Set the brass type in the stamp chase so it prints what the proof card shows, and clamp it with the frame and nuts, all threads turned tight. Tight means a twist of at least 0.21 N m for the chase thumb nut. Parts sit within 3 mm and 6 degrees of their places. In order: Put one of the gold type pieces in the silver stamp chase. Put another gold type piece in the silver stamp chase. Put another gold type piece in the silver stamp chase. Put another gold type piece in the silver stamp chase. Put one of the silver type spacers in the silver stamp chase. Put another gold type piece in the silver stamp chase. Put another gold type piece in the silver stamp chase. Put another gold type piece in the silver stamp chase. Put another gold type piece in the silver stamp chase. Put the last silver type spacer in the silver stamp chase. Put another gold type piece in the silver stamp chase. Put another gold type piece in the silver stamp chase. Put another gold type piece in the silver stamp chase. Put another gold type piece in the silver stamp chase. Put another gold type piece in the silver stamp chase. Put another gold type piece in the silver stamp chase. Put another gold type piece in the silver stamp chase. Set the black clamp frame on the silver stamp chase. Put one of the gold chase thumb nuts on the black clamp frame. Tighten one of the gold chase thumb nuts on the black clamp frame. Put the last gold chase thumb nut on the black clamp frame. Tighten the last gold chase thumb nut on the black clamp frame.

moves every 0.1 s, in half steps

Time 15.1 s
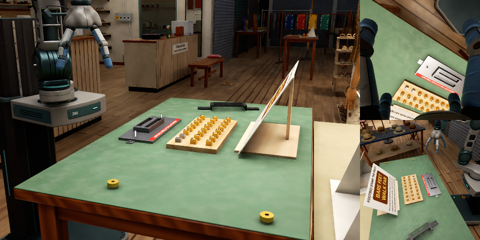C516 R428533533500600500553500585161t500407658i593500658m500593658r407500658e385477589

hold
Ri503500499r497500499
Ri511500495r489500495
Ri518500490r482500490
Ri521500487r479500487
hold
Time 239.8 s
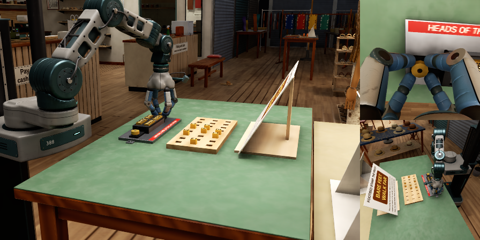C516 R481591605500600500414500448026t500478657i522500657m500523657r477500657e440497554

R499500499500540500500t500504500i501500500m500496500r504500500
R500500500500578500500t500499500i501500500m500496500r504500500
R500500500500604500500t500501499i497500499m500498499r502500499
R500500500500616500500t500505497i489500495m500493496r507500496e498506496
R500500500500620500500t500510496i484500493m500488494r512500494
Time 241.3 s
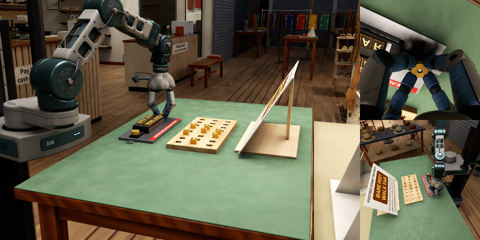C516 R481591605500600500572500570021t500480657i520500657m500520657r480500657e440497554

R500500500500620500500
R499500499500622500500
R499500499501622501500
R499498499501622501500
R499500499500620500500
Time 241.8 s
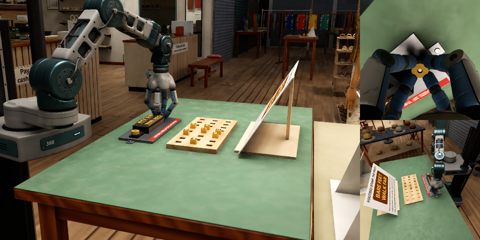C516 R481591605500600500594500467021t500480657i520500657m500520657r480500657e440497553

R499500499500620500500
R499498499500622500500e500506497
R500500500500622500500
R499500499500620500500
R500500500500612500500
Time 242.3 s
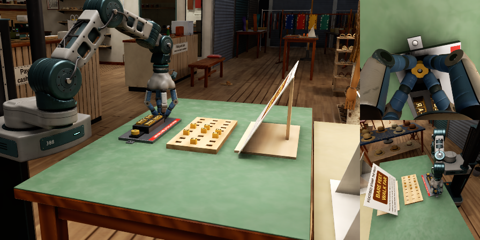C516 R481592605500600500513500401021t500480657i520500657m500520657r480500657e440498553

R500500500500596500500t500506497i489500494m501490495r510500495
R499498499500560500500t500502499i496500498m500497498r503500498
R500498500500526500500t500499500i501500500m500501500r499500500
Rt500497500i503500500m500503500r497500500
Rt500497500i503500500m500503500r497500500
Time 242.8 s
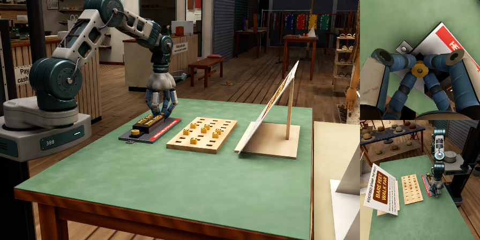C516 R481591605500600500466500406025t500478657i522500657m500522657r478500657e440497554

hold
Ri502500500
Rt500499500i502500500m500501500
R499498499500480500500m500501500r499500500
R499492499500442500500
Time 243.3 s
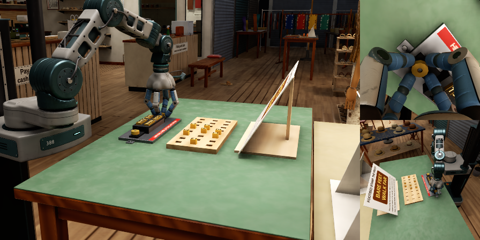C516 R481591605500600500477500403030t500475657i525500657m500524657r476500657e440497554

R500488500500408500500t500499500
R500490500500388500500m500501500e498502496
R500496500500380500500e497506494
R500500500500378500500
R500500500500378500500
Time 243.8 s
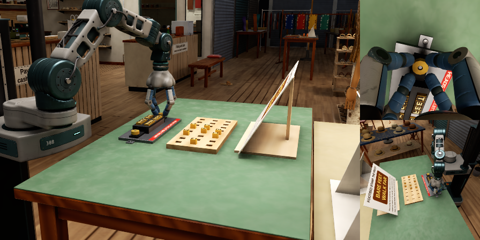C516 R481589605500600500572500431032t500475657i525500657m500525657r475500657e439497553

R500500500500378500500
R501498499500378500500
R500500500500378500500
R500500500500378500500
R500500500499378499500
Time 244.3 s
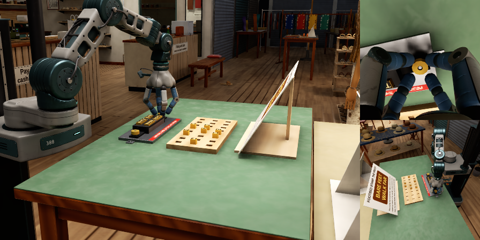C516 R481589605500600500594500534032t500475657i525500657m500525657r475500657e440496553

R500500500499378499500e499506499
R499500501500378500500
R499500499500378500500
R500500500500378500500
R500500500499378499500
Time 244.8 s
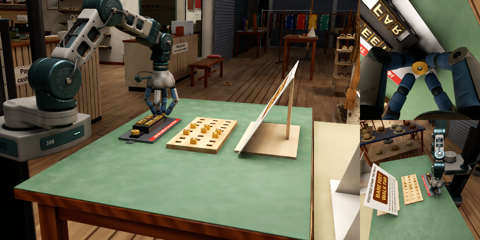C516 R481589605500600500511500599032t500475657i525500657m500525657r475500657e440497553

R500500500499378499500
R500500500499380499500
R500500500500380500500
R500500500500378500500e500506497
R500498500500378500500
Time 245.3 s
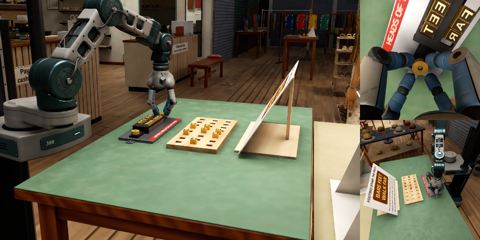C516 R481590605500600500416500554032t500475657i525500657m500525657r475500657e440497553

R499500499499378499500
R500504500499378499500
R500508500500384500500
R500510500500392500500
R500508500500422500500t500504500i495500500m500496500r504500500
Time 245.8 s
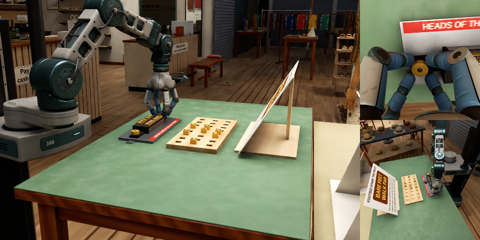C516 R481591605500600500411500455032t500475657i525500657m500525657r475500657e440497553

hold
R500502500500516500500
R499500499501560499500t500504500i495500500m500496500r504500500e497504494
R499500499500592500500t500504501i501500500r499500501
R499500499500612500500t500501499i496500498m500498499r502500499
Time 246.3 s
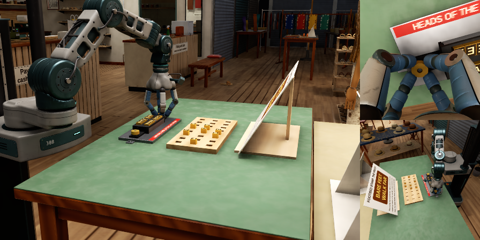C516 R481591605500600500400500494024t500479658i522500658m500521658r478500658e440497553

R500502500500620500500t500505497i490500495m500493496r509500496
R500500500500620500500t500508495i484500493m500487494r515500493
R500500500500620500500t500509496i484500493m500486494r515500493e501506499
R500498500500622500500t500508496i485500493m500487494r514500493
R499498499500622500500
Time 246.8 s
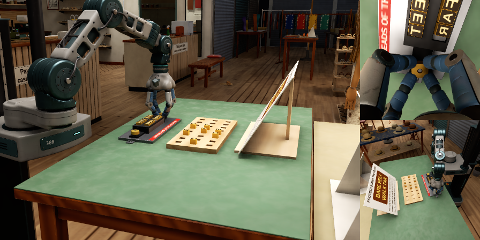C516 R481592605501600500450501586021t500480657i520500657m500520657r480500657e440498553

R500500500501622501500
R500498500501622501500
R500498500500620500500
R500500500500620500500
R500498500500622500500e500504497
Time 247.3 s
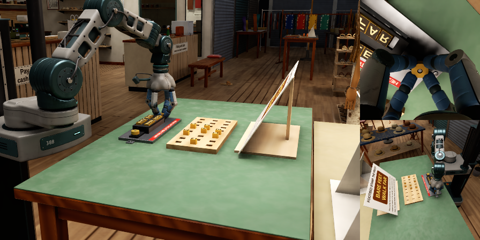C516 R481592605500600500555500584021t500480656i520500657m500520657r480500657e440497554

R500498500500622500500
R499498499500622500500
R499500499501622499500
R499498499501620499500
R500498500501620501500
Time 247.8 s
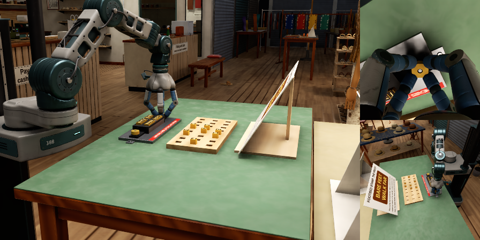C516 R481592605501600500599499489021t500480656i520500657m500520657r480500657e440497554

R500500500501622501500e503506497
R499498499500622500500
R499498499500622500500
R500500500500620500500
R499498499501620499500
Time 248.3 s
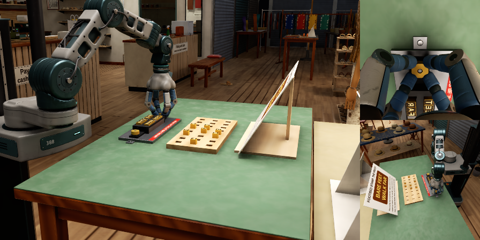C516 R481592605500600500534500406021t500480656i520500657m500520657r480500657e440497554

R499498499501616499500
R500500500500608500500e500506497
R500498500501580501500t500504499i492500497m500493497r507500497
R499498499500542500500t500499500i501500500m500499500r500500501
R500500500500514500500t500498500i502500500m500502500r498500500
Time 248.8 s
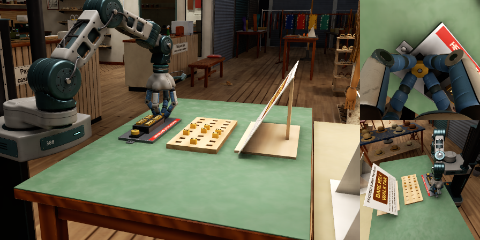C516 R481592605500600500466500406024t500478657i521500658m500521657r479500657e440498553

Rt500497500i503500500m500503500r497500500
R500500500r498500499
Rt500499500
Ri502500500m500501500r499500500
R500498500500494500500t500499500m500502500r498500500
R500494500500460500500r498500501
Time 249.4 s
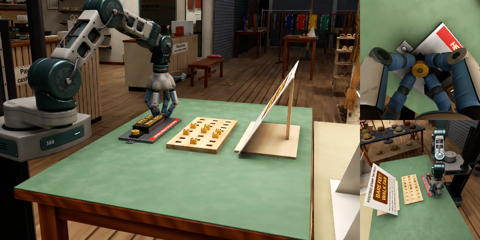C516 R481592605500600500470500404029t500476657i525500658m500524657r476500657e440498553

R500488500500422500500i501500500
R499490499500396500500
R501494499500384500500t500499501
R500498500500378500500
R500498500500378500500
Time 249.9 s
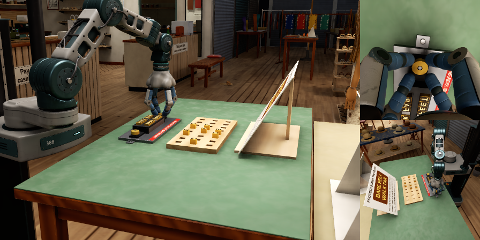C516 R481590605500600500564500423032t500474658i525500658m500525657r475500658e440497553

R500500500500378500500
R500500500499378499500e499506499
R500500500499378499500
R499500499500378500500
R500500500500378500500
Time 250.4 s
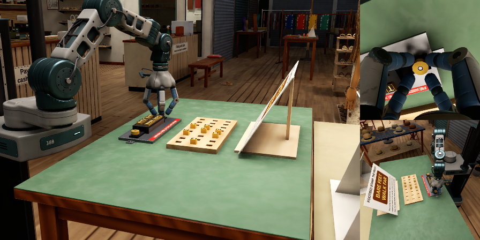C516 R481590605500600500597500523032t500474658i525500658m500525657r475500658e439497553

R500500500500378500500
R500498500500378500500
R500500500499378499500e500506500
R500500500499378499500
R499500499499378499500
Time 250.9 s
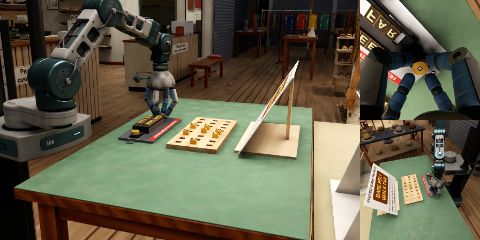C516 R481590605500600500522500598032t500474658i525500658m500525657r475500658e439497553

R500498500500378500500
R500500500499378501500
R500500500499378499500
R499500501499378499500
R499500501500378500500
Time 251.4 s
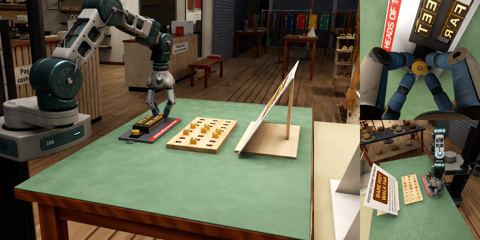C516 R481590605500600500422500562032t500474658i525500658m500525657r475500658e440496553

R500500500500378500500e500506497
R501502499500378500500
R499506499499380499500
R500508500501388499500
R500510500500404500500t500506500i494500500m500496501r505500500
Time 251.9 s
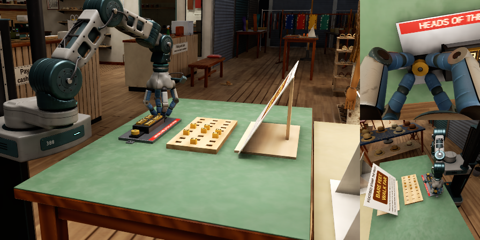C516 R481591605500600500407500462032t500474658i525500658m500525657r475500658e440497553

R500506497500444500500
R500502500500488500500t500506500r506500500
R500500500500536500500t500501500i494500500m500494500r506500500
R499500499500572500500t500500499i499500499m500494499r501500499
R500502500500596500500t500505497i494500497m500495497r506500497
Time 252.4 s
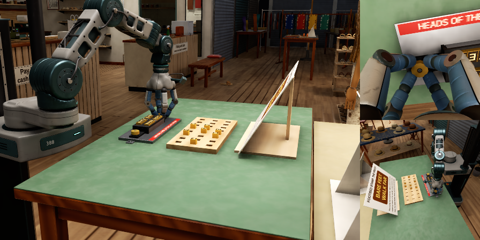C516 R481592605500600500404500471023t500478658i521500659m500521659r479500659e440497553

R500502500500608500500t500511495i486500493m500488494r514500493
R500500500500612500500t500516493i479500489m500481489r521500489
R500500500500612500500t500516493i478500488m500479489r523500488e498508496
R500500500500612500500
R500500500500612500500m500479489
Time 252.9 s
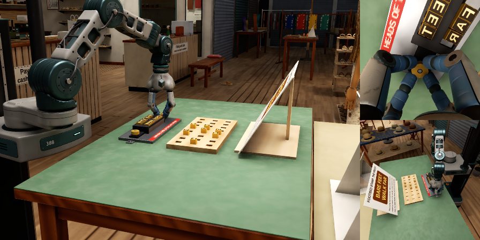C516 R481592605500600500431500573020t500481657i519500657m500520657r480500657e440498553

R500500500500612500500
R500500500500612500500
R500500500500612500500
R500500500500612500500e500506497
R500500500501612501500
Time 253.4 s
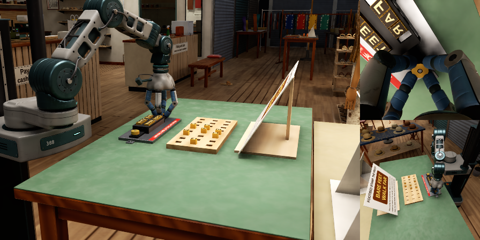C516 R481592605500600499526500596020t500481657i519500657m500520657r480500657e440498554

R500500500503612500500
R500500500500612500500
R500500500500612500500
R500500500500612500500
R500500500501612499500
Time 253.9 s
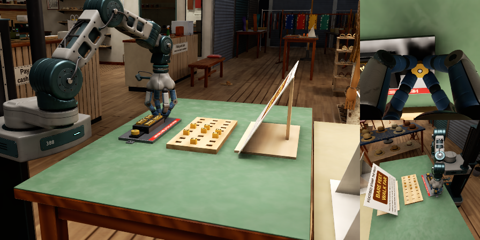C516 R481592605500600499596500528020t500481657i519500657m500520657r480500658e440497554

R500500500501612499500e498504496
R500500500503612500500
R500500500501604501500
R500500500500594500500
R500500500500582500500
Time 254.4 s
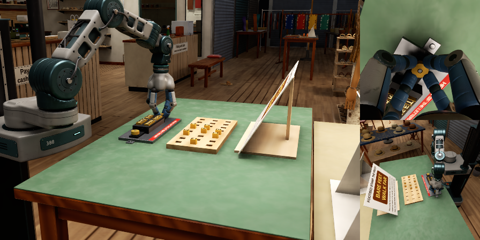C516 R481592605500600499581500441021t500480658i520500657m500520658r480500657e440498554

R499500499501574499500
R500500500501570499500
R500500500500570500500
R500502500500570500500
R500502497500570500500e498506493
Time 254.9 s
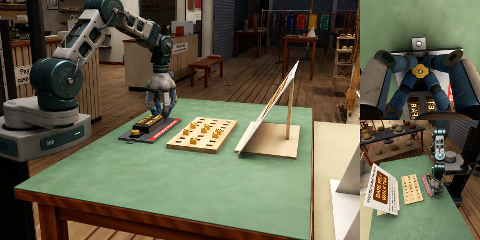C516 R481592606500600499533499406021t500482657i520500658m500522658r480500658e440497554

R498502496501570501500
R500502497503570500500t500513493i478499488m500477487
R500502497500568500500
R500500497500564500500
R500500500500542500500
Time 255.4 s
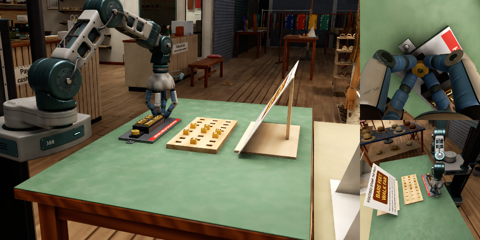C516 R481592605500600500477500403022t500480657i521500658m500521658r480500658e440498553

R500502500500520500500
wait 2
Rt500510495i482500491m500482491r516500491
Rt500503499i494500498m500494498r506500498
Rt500499500i501500500m500501500r499500500
Rt500497500i503500500m500503500r497500500
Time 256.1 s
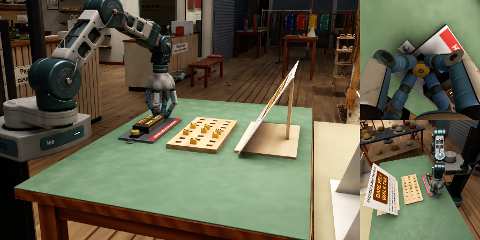C516 R481592606500600500473500404024t500480657i522500658m500523658r479500658e440498554

R500502497t500496500i504500500m500504500r496500500
Rm500504500
Rt500498500
Rm500505501
R500498497t500495500i505500500m500509501r494500500
R500482497t500485500i514500499m500522500r485500499
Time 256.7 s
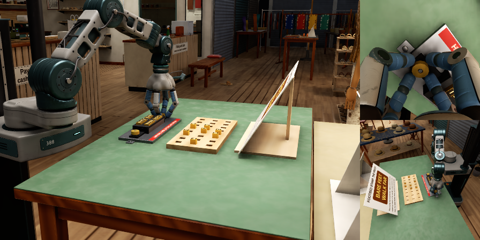C516 R481592605500600500472500404031t500475657i527500658m500524657r475500658e440498554

R499464499500498500500m500524500
R497446500500496500500m500524500
R497436500500490500500m500518500
R494436503500480500500i501500500m500500501
R489442503500472500500m500492501
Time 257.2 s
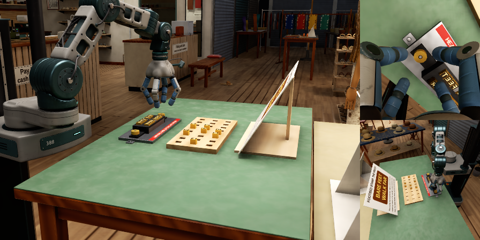C516 R481578605500600500480500402071t500461657i540500658m500550657r461500657e437493551

R487446505500466500500m500489501
R486448506500464500500
R487452505499466501500
R489456503499470501500
R492466503500476500500
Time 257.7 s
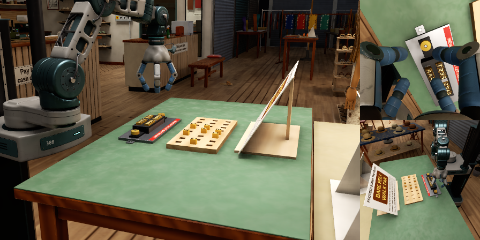C516 R477565606500600500510500401060t500461657i539500658m500540658r461500657e435489549

R494476503500484500500
R496488502
hold
R500502500500500500500
hold
